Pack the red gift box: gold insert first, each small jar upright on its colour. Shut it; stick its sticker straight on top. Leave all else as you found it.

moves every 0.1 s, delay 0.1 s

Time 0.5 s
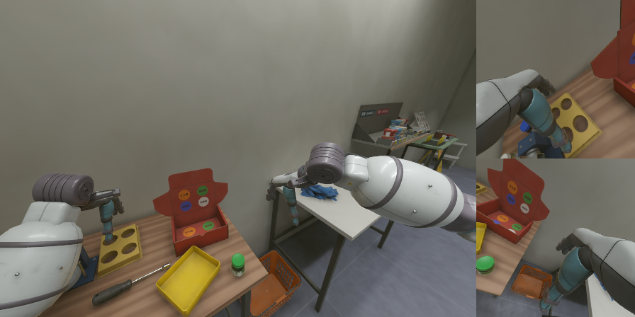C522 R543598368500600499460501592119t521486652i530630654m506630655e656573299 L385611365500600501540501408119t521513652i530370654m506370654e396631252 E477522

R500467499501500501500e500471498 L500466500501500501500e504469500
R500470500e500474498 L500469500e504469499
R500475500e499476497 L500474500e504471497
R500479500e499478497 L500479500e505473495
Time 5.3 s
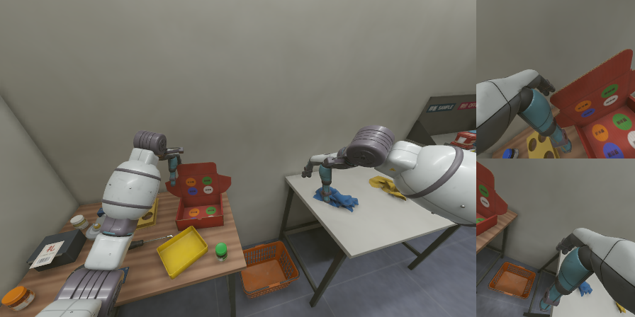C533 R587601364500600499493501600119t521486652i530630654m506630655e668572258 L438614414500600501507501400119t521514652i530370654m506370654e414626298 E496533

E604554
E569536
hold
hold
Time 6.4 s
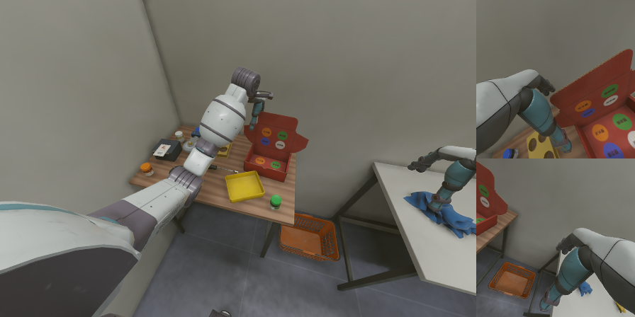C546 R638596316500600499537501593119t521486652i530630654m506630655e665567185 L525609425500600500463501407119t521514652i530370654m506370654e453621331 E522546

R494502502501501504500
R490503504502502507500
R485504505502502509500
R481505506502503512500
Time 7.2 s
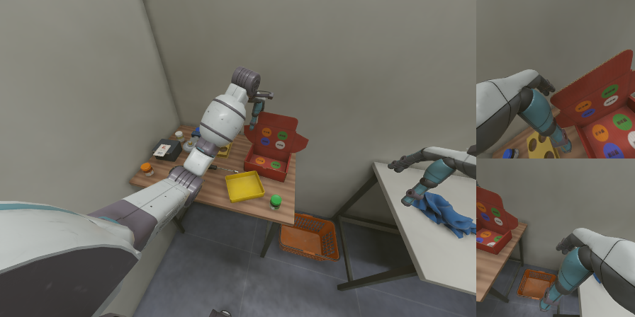C546 R622599321468595506544509590119t521486652i530630654m506630655e664571187 L525609426500600500463501407119t521514652i530370654m506370654e453621331 E522546

R466500509503508525500e498508500
R463499509501509528500e498510501
R462496510500510531500e498509501
R463493510499511534500e497511500
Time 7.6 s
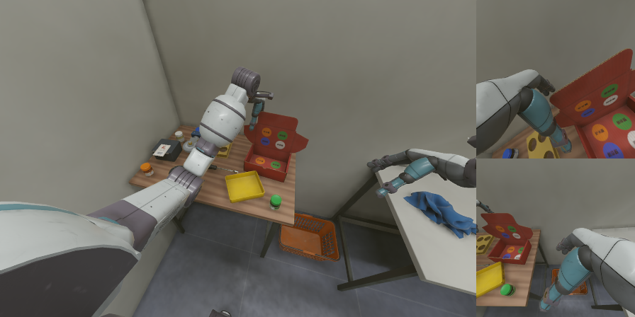C546 R605597325436576514548525584119t521486652i530630654m506630655e663575187 L525609425500600500463501407119t521514652i530370654m506370654e453621331 E522546

R464490510498512536500e496512499
R466487510496513538500e496514499
R470483510494514540500e495514499
R474483510492515543500e495515498
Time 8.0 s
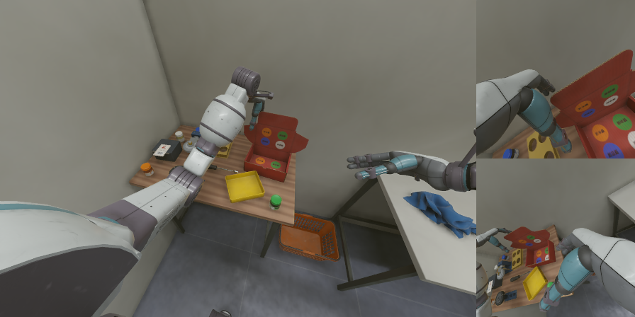C546 R592591329412541524544550575119t521486652i530630654m506630655e662579188 L525609426500600501463501407119t521514652i530370654m506370654e453621331 E522546

R479480512490515545500e495515498
R485481512488515546500e494516499
R492480513486515547500e493516498
R499484514484515549500e493517497
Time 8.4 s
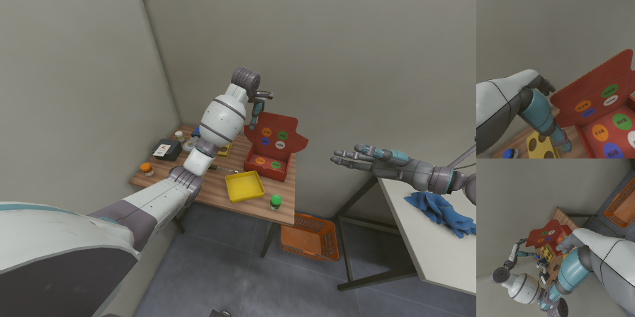C546 R584581334410488542515581557119t521486652i530630654m506630655e660585187 L525609425500600501463501407119t521514652i530370654m506370654e453621331 E522546

R505487515482515551500e492517497
R512493515480514552500e492517496
R516496514479514553500e492517495
R519502512479513553500e492517495
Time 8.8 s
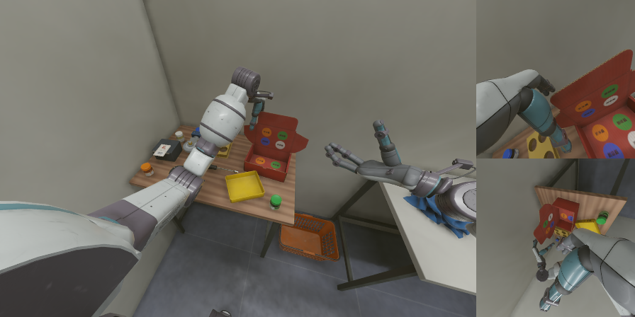C546 R588574342447448567462585536119t521486652i530630654m506630655e657592187 L525609426501600501463501407119t521514652i530370654m506370654e453621331 E522546

R519504509480512553500e492514494
R517501504481512553500e494509492
R513497499482512552500
R512495497485512550500
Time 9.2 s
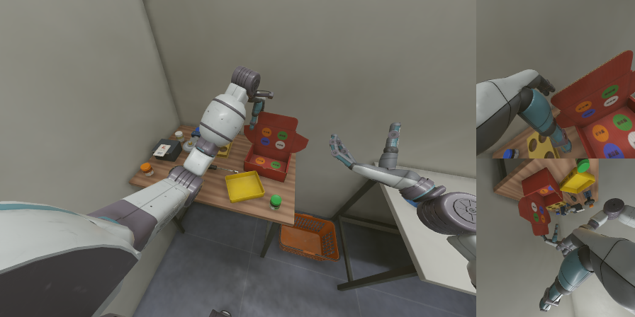C546 R598575346502452588415545527119t521486652i530630654m506630654e654597184 L525609426500600501463501407119t521514652i530370654m506370654e453621331 E522546

R518492501488513546500
R527497508490515543500
R535504515490516540500
R536513519489517537500e496512519
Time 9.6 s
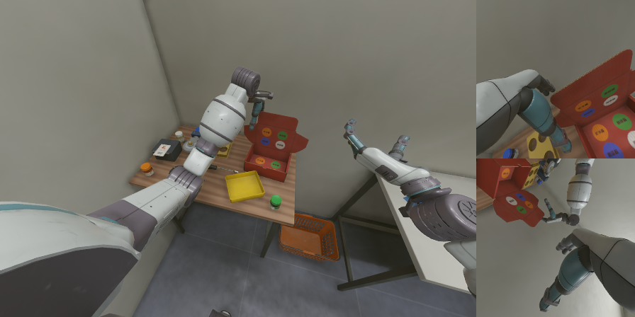C546 R609575348543483589410491542119t521486652i530630654m506630654e654598184 L525609425500600501463501407119t521514652i530370654m506370654e454621331 E522546

R533518518488516535500e496512522
R527524515486515533500e496512522
R520529511485514532500
R513529508485513530500
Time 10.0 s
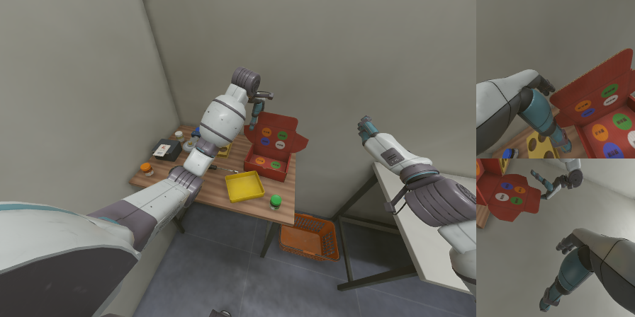C546 R623587354560531574438460567119t521486652i530630654m506630654e652604194 L525609425500600500463500407119t521514652i530370654m506370654e453621331 E522546

R507532506484512528500
R501533504483510525500
R496530503483508523500
R492528502483507521500
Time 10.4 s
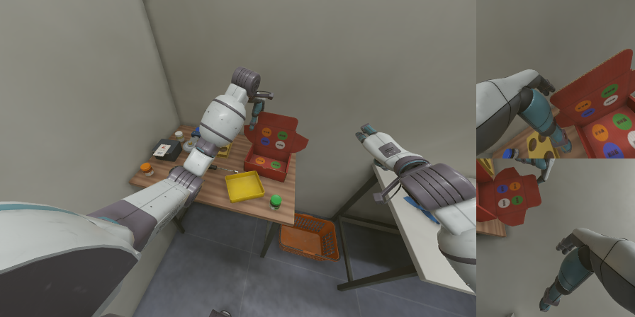C546 R624600355553563556462458583119t521486652i530630654m506630654e651606201 L525609425500600501463501407119t521514652i530370654m506370654e453621331 E522546

R489526501484506519500
R487524500484505517500e494507523
R485521498485503516500e494506522
R483517498485502514500e495504521
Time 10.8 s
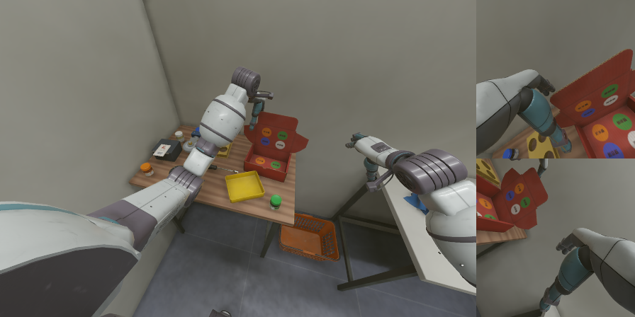C546 R619612354537586535479471593119t521486652i530630654m506630654e649608211 L525609425500600501463501407119t521514652i530370654m506370654e453621331 E522546

R483514497486501512500e496502520
R484510497488501510500
R485510496489500509500
R486506496491500508500
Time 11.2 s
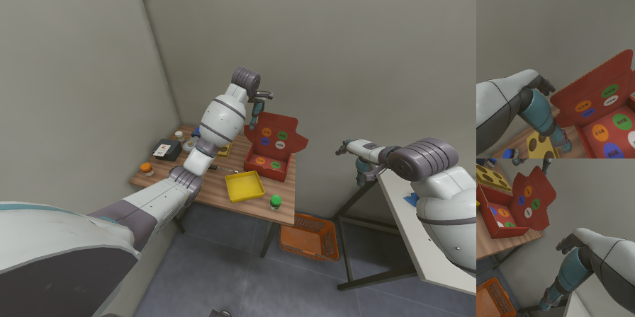C546 R611618352522596518484486598119t521486652i530630654m506630654e647609219 L525609425500600500463501407119t521514652i530370654m506370654e453621331 E522546

R488504497492500507500
R490504497493500505500
R493502497495499504500
R495501498497499503500
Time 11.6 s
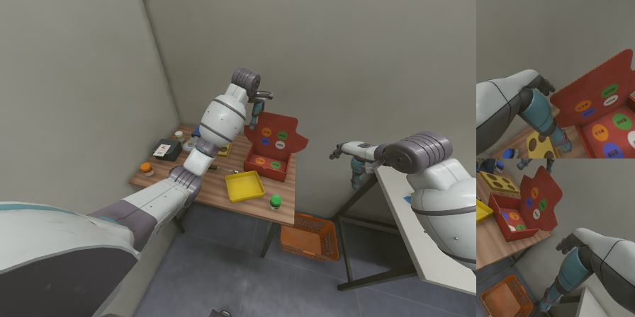C546 R606620350513599507484495599119t521486652i530630654m506630654e646610224 L525609425500600500463501407119t521514652i530370654m506370654e453621331 E522546

R497501499498500502500
hold
hold
R501500500500499499500 L498502501
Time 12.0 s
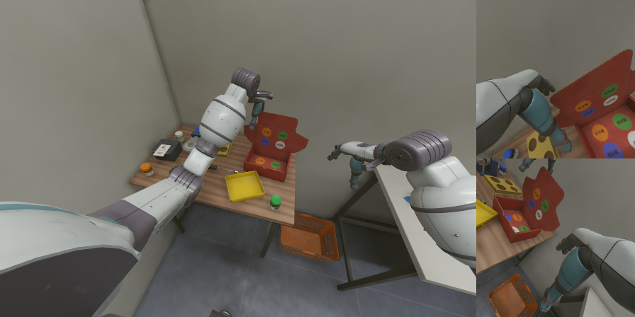C546 R605620350511599505484497599119t521486652i530630654m506630654e645610225 L525609425500600500463501407119t521514652i530370654m506370654e453621331 E522546

R500500500500495499500t500503501i500497501m500496500 L488509504500502500500t500497501i500503501m500504500
R500500499500490498500t500507501i500493501m500493500 L475517509500505500500t500493501i500507501m500507500
R499500499501486497500t500510501i500490501m500490500 L464525513500507500500t500490501i500510501m500510500
R499500500501484496500t500511500i500490500m500489500 L457528516500508500500t500489500i500510500m500511500
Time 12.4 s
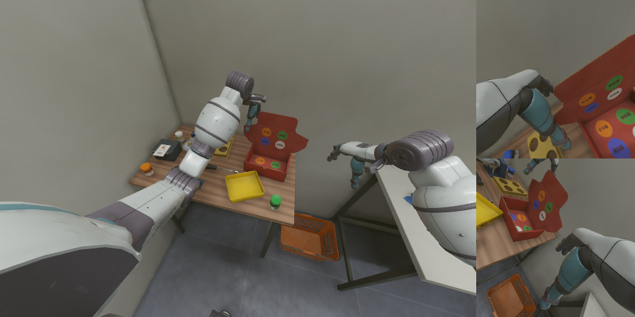C546 R605620349513599506475497597113t522491653i530624655m506625654e646609225 L518614428500600501459501409112t522509653i530376655m506375654e449622330 E522546

R500500500501483496500t500510500i500490500m500489500 L456531515500509500500t500490500i500510500m500511500
R500500500500482496500t500510500i500490500m500489500 L456530515500509499500t500490500i500510500m500511500
R500500499500482496500t500511500i500489500m500489500 L457532514500509499500t500490501i500506500m500504500
R500500499501483496500t500511500i500489500m500489500 L457532514500509500500t500498500i500499500
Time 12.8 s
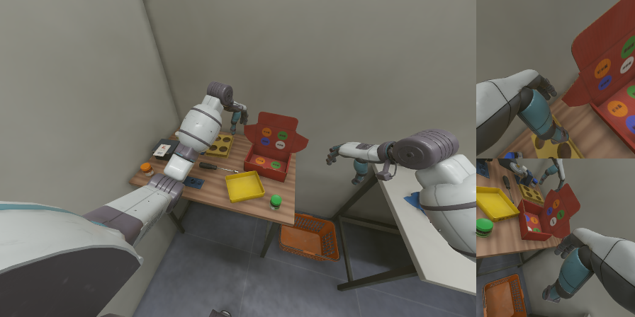C546 R605620349517598511451498587087t522504653i530611655m506611654e648605223 L501626434500600501448501415086t522496653i530389655m506389654e436625327 E522546

R500500499501486497500t500512500i500489500m500489500 L459535513500509500500t500499500i500500499m500502500
R500500500500489497500t500499500i500501500m500499500 L461537512500509500500t500494500i500505500m500504500
R500501500t500509500i500495500m500497500 L463541511500510500500t500481499i500514500m500507499
R500501500500498500500t500499500i500498500 L467541510500509500500t500501500i500501500m500501500
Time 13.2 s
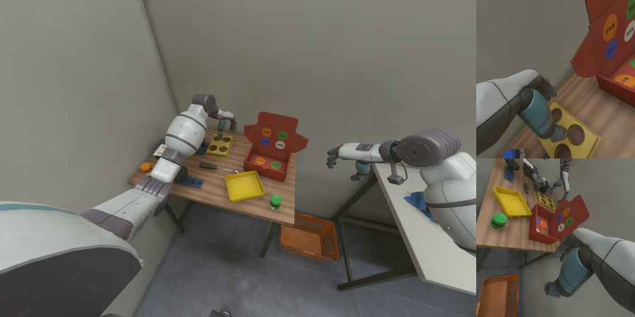C546 R605620349519597516436500576069t522513653i530603655m506603654e650603224 L482643440500600500435500424073t522487654i530394655m506392654e423625323 E522546

Rt500504500m500495500 L476538507500506500500m500498500
Rm500499500 L488531503500504500500i500493500
R501499500500500500500t501515499i500491499m500496499 L496519501
Rt500501500i500498500m500499500 L499508500
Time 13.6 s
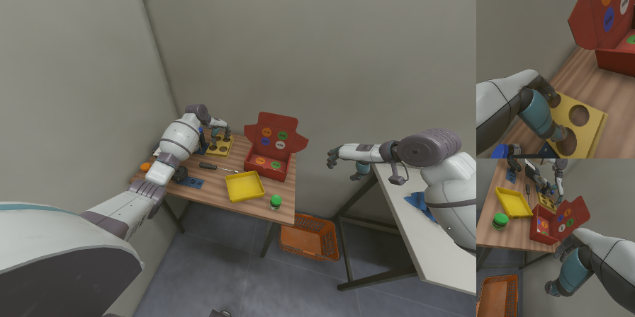C546 R605620349519597516435500576062t522517653i530599655m506599655e650603223 L476655442500600500430500429081t522493654i530391655m506391654e421626321 E522546

R500500500t500501500i500499500m500498500 L500502500
hold
Rm500499500
hold
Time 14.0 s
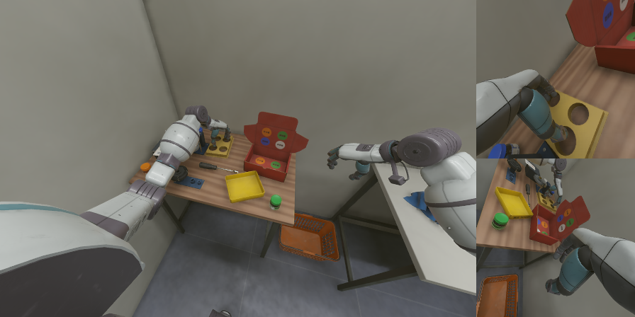C546 R605620349519597516435500576056t522520653i530596655m506597654e650603223 L475656442500600500430500428082t522493654i530391655m506391654e421626321 E522546

L500501500t500499500i500501500m500502500
L499507499t500496500i500504500m500505500
L497515499
L497519499t500496500i500504500m500505500
L499517500t500496500i500505500m500505500
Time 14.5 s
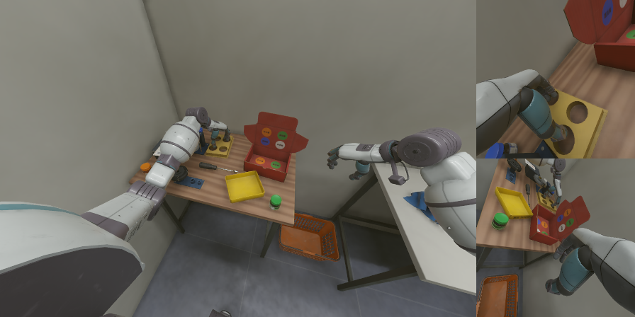C546 R605620349519597516435500576056t522520653i530596655m506597654e650603223 L475659442500600500430500428076t522490654i530394655m506394654e420627320 E522546

L500510500m500505500
Lt500496500i500505500m500505500
L500500500t500496500i500505500m500505500
Li500505500m500505500
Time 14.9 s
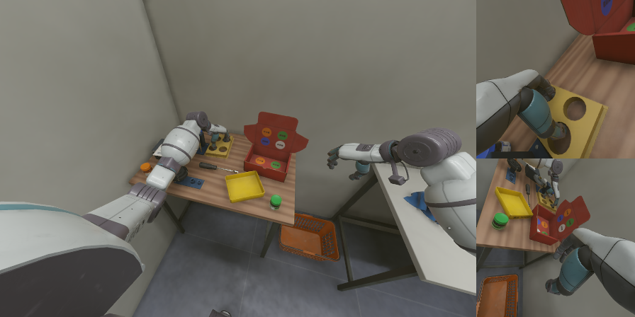C546 R605620349519597516435500576056t522520653i530596655m506597654e650603223 L474664441500600500430500428067t522487654i530398655m506400654e421628319 E522546

Lt500496500i500505500m500505500
Lt500499500i500501500m499500500
Lt500494500i500503500m500501500
Lt500490499i500505499m500502499
Lt500488499i500507499
Lt500487498i500509499m500505499
hold
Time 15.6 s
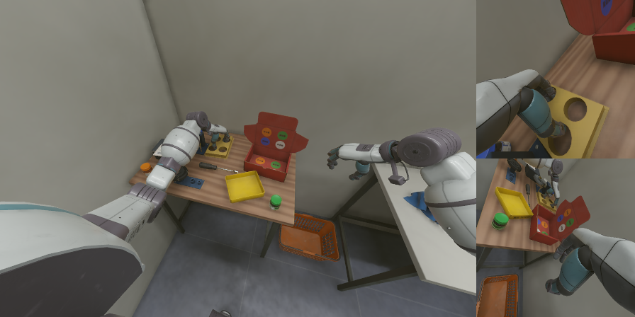C546 R605620349519597516435500576056t522520653i530596655m506597654e650603223 L474664442500600500430500428059t522483653i530403655m506404654e421628319 E522546

Li500509499
L500497500
L500485500
L502470499500499500500
L507461491500494500500e500500499
L514462481500488500500
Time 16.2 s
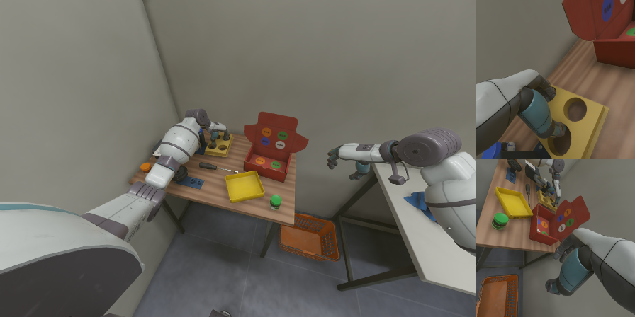C546 R605620349519597516435500576056t522520653i530596655m506597654e650603223 L475658441500600500430500428058t521483653i530403654m506404654e420627320 E522546

L519470472500484500500
L522477469500482500500
L524481467499481500500
L525482467499481500500
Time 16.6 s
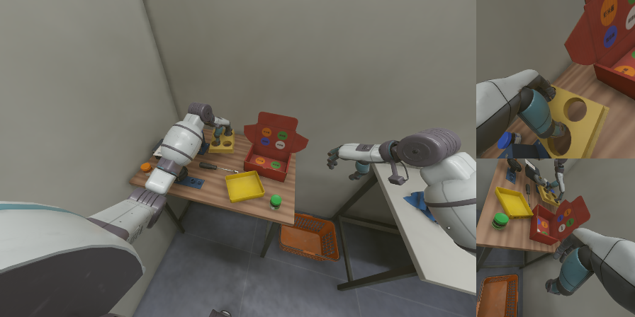C546 R605620349519597516435500576056t522520653i530596655m506597654e650603223 L483644430501600501450501414058t521483653i530403654m506404654e422634313 E522546

L526483465499481501500
L526484463499482501500
L528485461500482501500
L530487460500481501500
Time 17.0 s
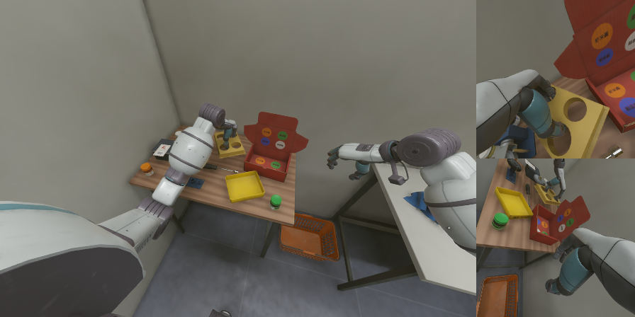C546 R605620349519597516435500576056t522520653i530596655m506597654e650603223 L492638417501600500471500404058t521483653i529403654m506404654e428638309 E522546

L533490462499481501500
L535492465499481501500
L536496472499482501500
L537499478499482501500
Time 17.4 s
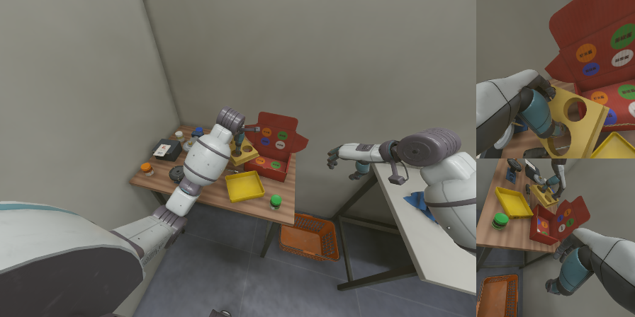C546 R605620349519597516435500576056t522520653i530596655m506597654e650603224 L504634402501600501499501400058t521483653i529403654m506404654e441644304 E522546

L539502484499481501500e533497506
L540504488500481501500e530493510
L539505492500481501500e536493508
L540505494499482500500
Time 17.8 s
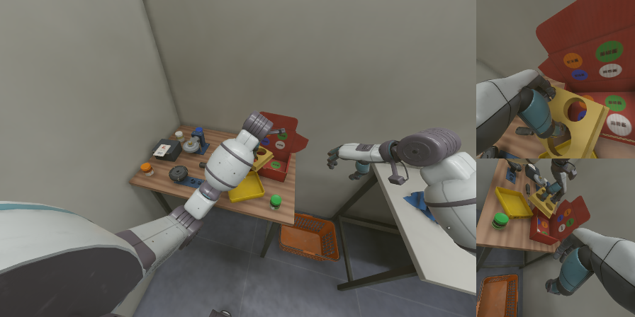C546 R605620349519597516435500576056t522520653i530596655m506597654e650603224 L520634395500600501526501403058t521483653i529403654m506404654e454644305 E522546

L540506497500482500500t502488499m500505499
L539506499500482501500
L532509505500486501500
L523509510500492500500
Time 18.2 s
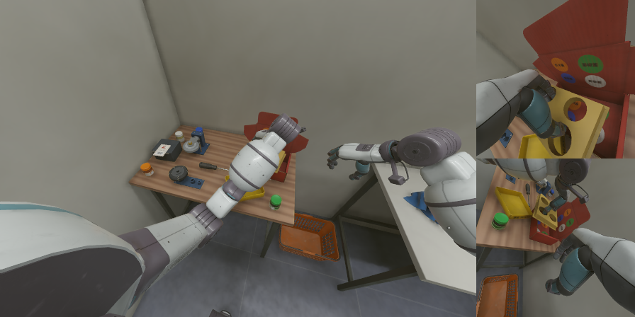C546 R605620349519597516435500576056t522520653i530596655m506597654e650603223 L536636393500600500550500413058t522483653i529403654m506405654e473641305 E522546

L511508509500496500500
L504503505
hold
hold
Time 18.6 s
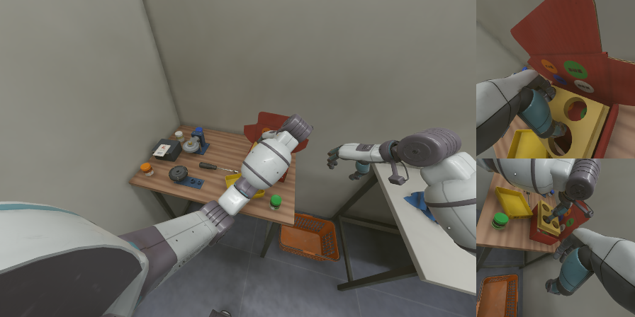C546 R605620349519597516435500576056t522520653i530596655m506597654e650603223 L542639396500600499557500418058t522483653i529403654m506405654e481638306 E522546

hold
hold
L502505508501500500500
L503509514
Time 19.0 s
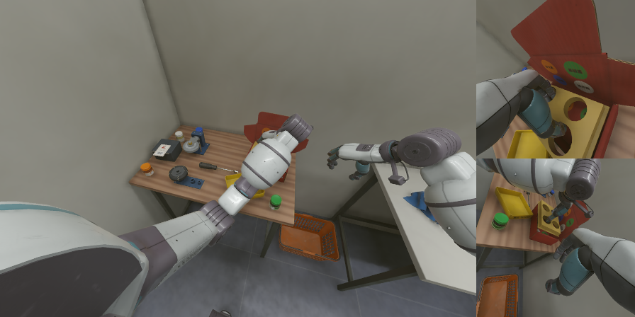C546 R605620349519597516435500576056t522520653i530596655m506597654e650603223 L542639396500600500557500418058t522483653i529403654m506405654e481638306 E522546

L502510511
L501507505
L501509500t499488499e495502499
L500512499
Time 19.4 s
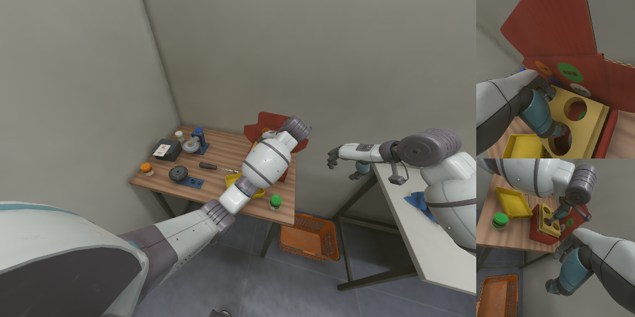C546 R605620349519597516435500576056t522520653i530596655m506597654e650603223 L543643400500600500557500418058t522483653i529403654m506405654e482638306 E522546

L499519499
L500524500
L500527500
L500527500
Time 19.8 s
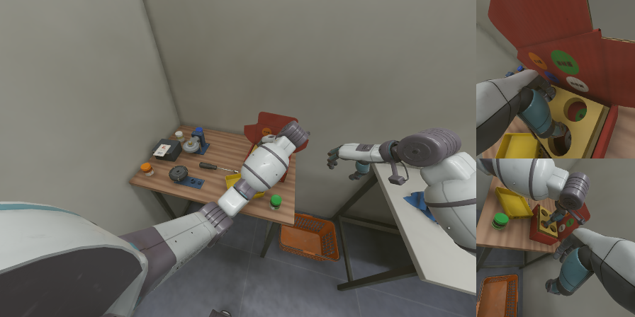C546 R605620349519597516435500576056t522520653i530596655m506597654e650603223 L543651400500600500557500418058t521483653i529403654m506405654e480640304 E522546

L500526500
L500523499
L500517499
L500511500
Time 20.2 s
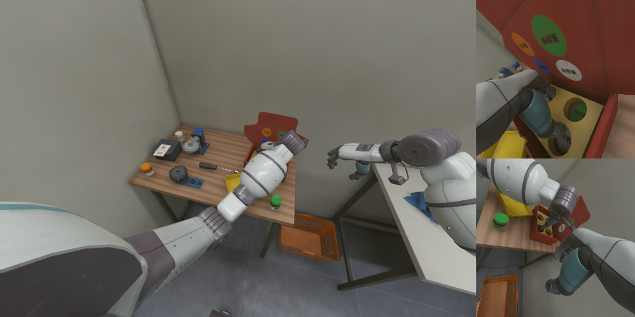C546 R605620349519597516435500576056t522520653i530596655m506597654e650603223 L543661400500600500557500418058t521483653i529403654m506405654e479642301 E522546

L500505500
L500502500
hold
hold
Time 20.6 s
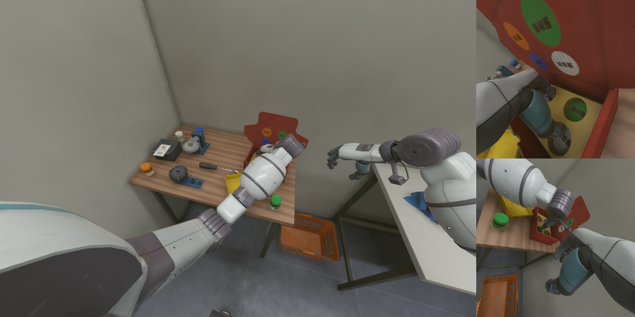C546 R605620349519597516435500576056t522520653i530596655m506597654e650603223 L543664400500600501557501418058t521483653i529403654m506405654e479643300 E522546

Lt501494500i500504500m500502500
Lt501500500i500500501m500501500
Lt500501500i500499500m500499500
hold
Lt500501500i500499499m500498500
Li500499500
Lt500505500i500495500m500494500
Lt500504500i500494500m500493500
